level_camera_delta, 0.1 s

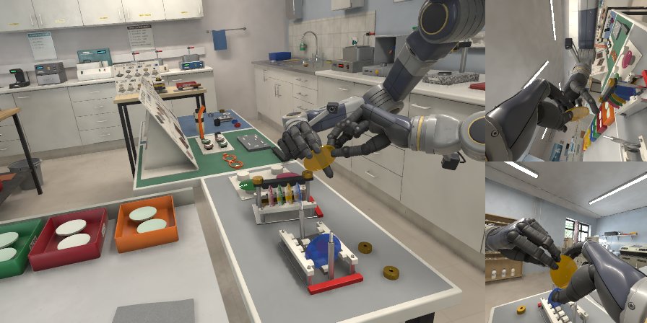R 133 242 611, 25 47 -84, -46 -71 -53, 80, tips 14 -1 124, 24 94 126, 6 94 126, -10 41 64, -22 40 58. L 164 219 616, -88 46 12, 18 55 -82, 0, tips 15 -39 124, 24 -52 125, 7 -53 125, -10 -43 55, -22 -42 51. Base. Camera 1274, -3 35 94, 100 8 0

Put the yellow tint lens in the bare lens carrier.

R499499503500500500501t500500500i500501500m500500500r500500502l501500501 L501501498500500500500t502488496i499506497m499505498r500500500l500500500 B500500500
